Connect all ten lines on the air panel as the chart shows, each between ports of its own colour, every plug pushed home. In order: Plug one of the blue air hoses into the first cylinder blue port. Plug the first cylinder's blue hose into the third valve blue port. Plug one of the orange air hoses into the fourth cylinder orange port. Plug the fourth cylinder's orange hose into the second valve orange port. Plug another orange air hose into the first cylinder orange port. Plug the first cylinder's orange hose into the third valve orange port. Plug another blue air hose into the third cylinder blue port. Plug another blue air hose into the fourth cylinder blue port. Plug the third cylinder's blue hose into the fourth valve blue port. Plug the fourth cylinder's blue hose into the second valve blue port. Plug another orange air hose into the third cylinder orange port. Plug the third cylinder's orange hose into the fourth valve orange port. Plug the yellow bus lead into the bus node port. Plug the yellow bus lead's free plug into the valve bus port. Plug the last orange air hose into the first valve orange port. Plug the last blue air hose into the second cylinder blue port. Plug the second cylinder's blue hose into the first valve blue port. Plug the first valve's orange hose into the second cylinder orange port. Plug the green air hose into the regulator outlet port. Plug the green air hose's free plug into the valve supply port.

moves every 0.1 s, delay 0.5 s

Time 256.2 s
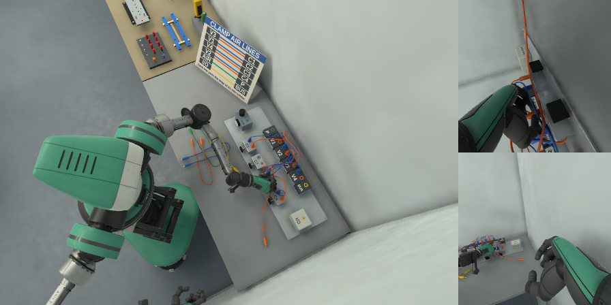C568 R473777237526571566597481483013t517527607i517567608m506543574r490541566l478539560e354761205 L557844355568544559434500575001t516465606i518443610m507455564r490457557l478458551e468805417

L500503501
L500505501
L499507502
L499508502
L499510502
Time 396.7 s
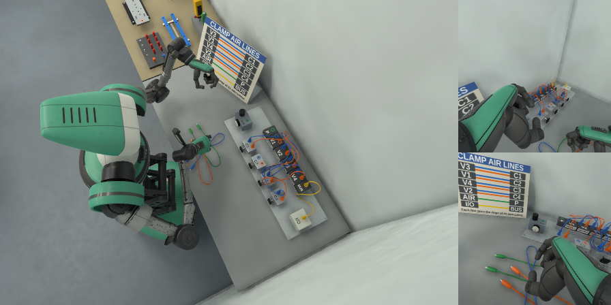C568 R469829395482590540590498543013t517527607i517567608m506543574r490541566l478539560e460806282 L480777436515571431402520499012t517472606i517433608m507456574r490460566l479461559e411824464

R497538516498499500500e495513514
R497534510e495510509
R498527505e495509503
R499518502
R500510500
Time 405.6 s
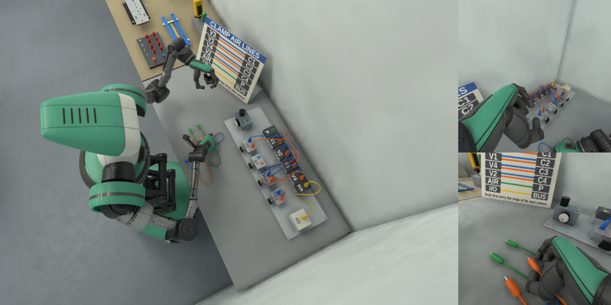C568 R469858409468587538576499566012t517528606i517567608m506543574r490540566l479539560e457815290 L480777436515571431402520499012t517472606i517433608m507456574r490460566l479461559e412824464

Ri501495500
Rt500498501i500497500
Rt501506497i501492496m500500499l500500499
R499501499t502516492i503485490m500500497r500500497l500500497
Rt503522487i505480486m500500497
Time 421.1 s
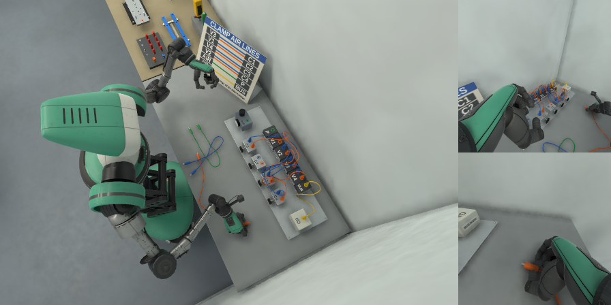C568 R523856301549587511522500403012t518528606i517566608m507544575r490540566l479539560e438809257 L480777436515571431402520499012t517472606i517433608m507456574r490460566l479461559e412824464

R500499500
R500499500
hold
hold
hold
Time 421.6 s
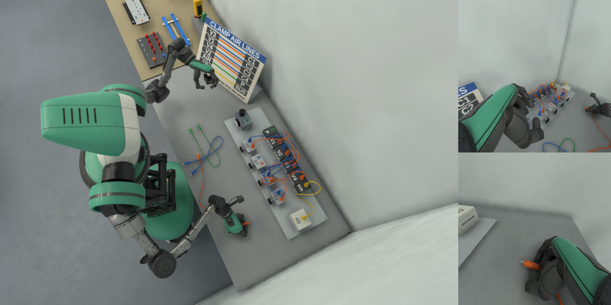C568 R523859300549587511522499403012t518528606i517566607m507544575r490540566l479539560e438810258 L480777436515571431402520499012t517472606i517433608m507456574r490460566l479461559e412824464

hold
Rt500504500i501496500
Rt500505500i501495500
Ri501495500
Ri500495500
R500500500i500495500
Rt500502500i500495500
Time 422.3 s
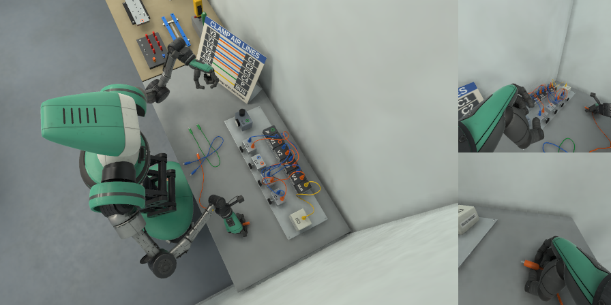C568 R523859300549587511522500403012t518528606i517566608m507544575r490540566l479539560e438810258 L480777436515571431402520499012t517472606i517433608m507456574r490460566l479461559e412824464

Rt500501500i500497500
R500501500t500504498i501496498m500500499r500500499l500500499
Rt501511494i502490493m500500497r500500497l500500497
Rt502516490i503485489l501500497
Rt502515492i503486491m500500497r500500497
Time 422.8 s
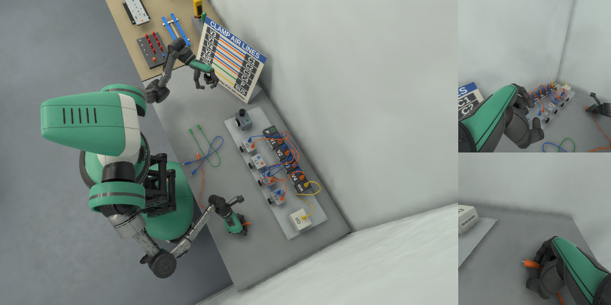C568 R523859300549587511522500403004t518532606i518559608m507544575r490540566l479539560e438810258 L480777436515571431402520499012t517472606i517433608m507456574r490460566l479461559e412824464

Rt502517491i503484491m500500497r500500497l501501498
R500501500t501513494i502487493m500500497l501500498
Rt500509496i501491496m500500497r500500497l500500498
Rm500500497l500500498
Rt501511495i502490494m500500497r499500497l500500498
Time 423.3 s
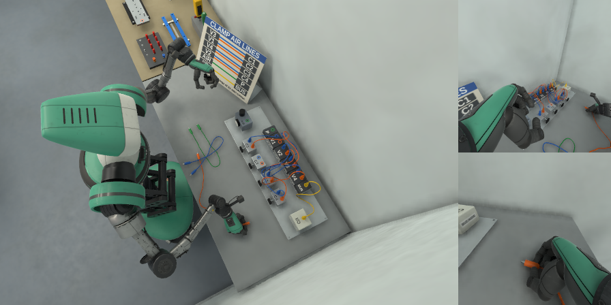C568 R523859300549587511522500403001t518534605i519556607m507544572r490540564l479539557e438810258 L480777436515571431402520499012t517472606i517433608m507456574r490460566l479461559e412824464

Rt501512494i502488493m500500497l500501498
Rt502514493i503486492m500500497r500501498
Rt502516491i502485490m500501498l500501499
Rt502517490i500484489m500501498r500501499l500501499
Ri503484490r499501499
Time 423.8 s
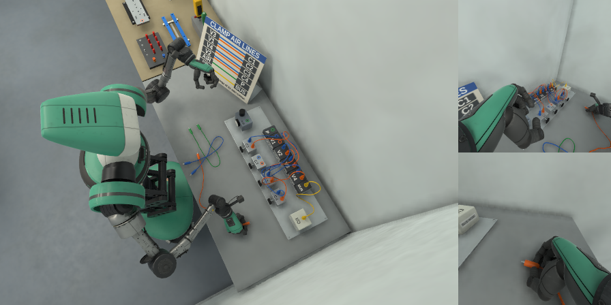C568 R523859300549587511522499403001t518534606i519556607m507544567r491540560l479540554e438810258 L480777436515571431402520499012t517472606i517433608m507456574r490460566l479461559e412824464

Rl500501499
R500499500
R500497500r500502499
R500492500t502516491i503485490
R500485500499499501500t501511494i502489493
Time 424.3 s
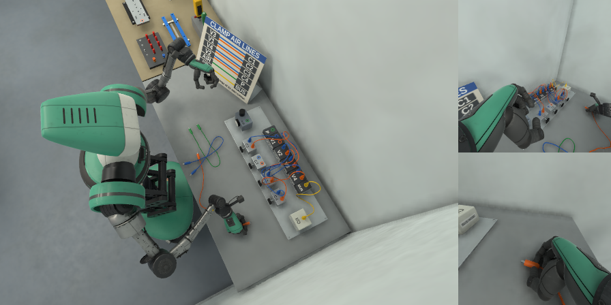C568 R523859300549587511522500403001t518535606i519556607m507545563r490541557l478541552e438810258 L480777436515571431402520499012t517472606i517433608m507456574r490460566l479461559e412824464

R501478499498496502500t501507497i501493496m500501499
R503473498496492504500
R505470497494487507500
R506470496491481510500m500500501
R508469495490477512500
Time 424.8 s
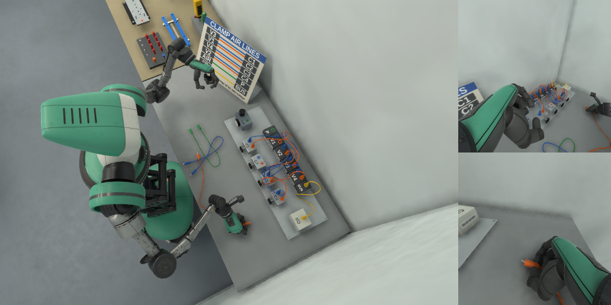C568 R523858300549587511522500403001t518535606i519556608m507545563r490543556l478542551e438810257 L480777436515571431402520499012t517472606i517433608m507456574r490460566l479461559e412824464

R508469495489476512500
R508469495489475513500e505478493
R508470495489475513500e506479495
R508469495488475513500t502508496
R508470496488475513500i502492496
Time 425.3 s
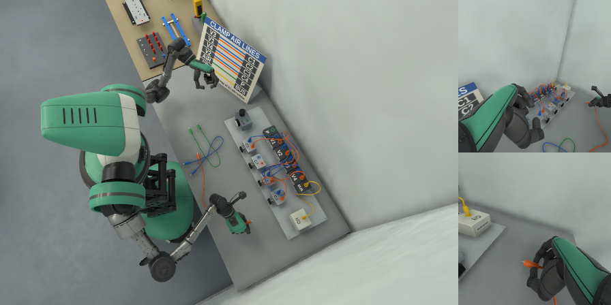C568 R524844299538592511540494409002t518534606i519556608m507546562r490543556l478542551e439803254 L480777436515571431402520499012t517472606i517433608m507456574r490460566l479461559e412824464

R508470497488475512500
R507471497488475509500
R505471498487475505500t501510494i501491494
R503472498485476501500t501512493i501489493
R502473499484476497500t501514492i502487492
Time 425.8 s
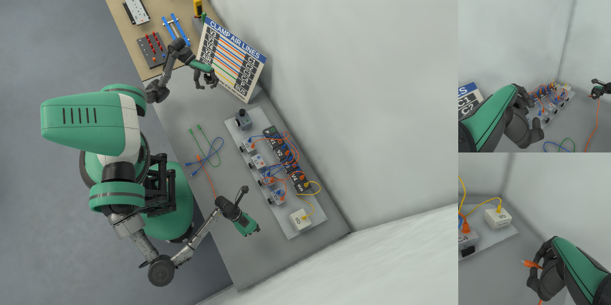C568 R528829297512599502577492437002t518534606i519556608m507546563r490543556l478542551e442793251 L480777436515571431402520499012t517472606i517433608m507456574r490460566l479461559e412824464

R501474499484476494500
R500474499484476492500
R499475499483476491500
R499475499483476491500
R500475499484476492500t502515491i503486491
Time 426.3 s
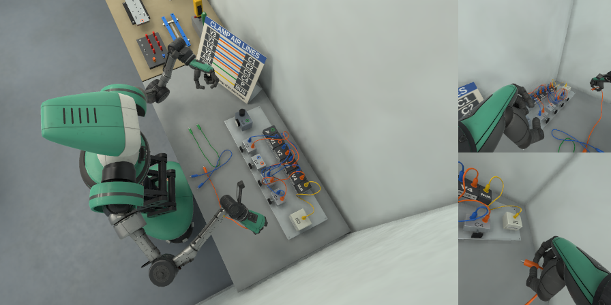C568 R531813294502598480597494478001t519534606i519556608m507546563r490543556l478542551e445787252 L480777436515571431402520499012t517472606i517433608m507456574r490460566l479461559e412824464

R500475498484476492500t502517490i504485490
R500475498484476492500
R500475497484476492500
R500475497484476492500t501518490i504483489
R500475497484476492500
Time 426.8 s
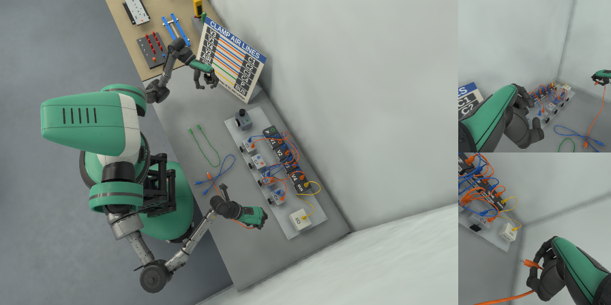C568 R532800293528586458595481525001t518534606i519556608m507546563r490543556l478542551e439782246 L480777436515571431402520499012t517472606i517433608m507456574r490460566l479461559e412824464

R500476497484475492500
R501477496485476492500
R501479495487479493500
R501482496489483494500
R501488498492488496500
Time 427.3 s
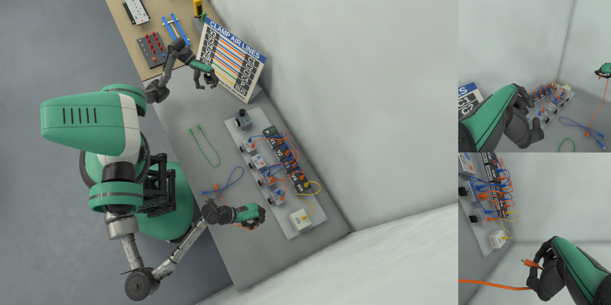C568 R533786292559566454572483568001t519535606i519556608m507546563r490543556l478542551e429776240 L480777436515571431402520499012t517472606i517433608m507456574r490460566l479461559e412824464

R501493499496493498500t501515492i503485491
R500497499498497499500t500510495i502489494m500500499r500500499
Rt500508496i502491495
hold
hold
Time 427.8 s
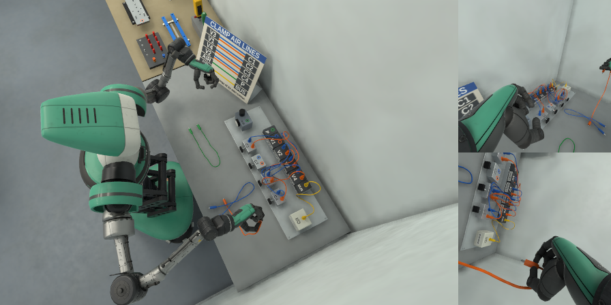C568 R534773291583546467538497592001t518535606i519556608m507546563r490543556l478542551e420771237 L480777436515571431402520499012t517472606i517433608m507456574r490460566l479461559e412824464

hold
hold
hold
hold
hold
